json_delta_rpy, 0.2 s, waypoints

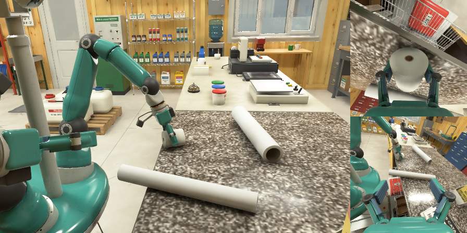R 349 -314 290, 33 89 -31, 94 -27 23, 96. L 453 228 26, 34 -4 -94, -37 91 -17, 67. Camera 584 -705 491, -12 93 -36, 99 11 -3

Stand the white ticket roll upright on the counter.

{"right": {"position": {"x": 0.1, "y": 0.0, "z": 0.0}}, "left": {"position": {"x": -1.6, "y": -0.3, "z": 5.8}, "rotation": {"roll": -0.1, "pitch": -0.1, "yaw": 0.0}, "grip": 0.60}}
